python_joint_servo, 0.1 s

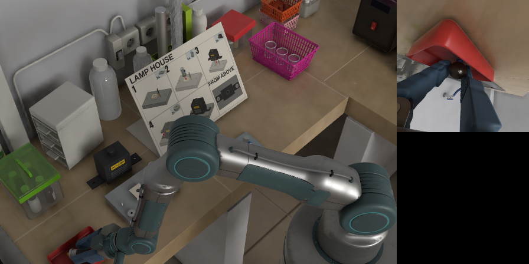R joints -50 62 103 2 -38 -1, 486 542 31, 52 59 -61, -75 66 0, 26. Torso joints 261. Camera -258 677 1328, 53 -39 -75, -60 -80 0
arm.servo_j([-0.881, 1.085, 1.806, 0.044, -0.668, -0.013])
arm.gripper.move(0.026)
torso.move(0.261)

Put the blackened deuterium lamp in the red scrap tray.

arm.servo_j([-0.880, 1.087, 1.804, 0.043, -0.666, -0.013])
arm.gripper.move(0.044)
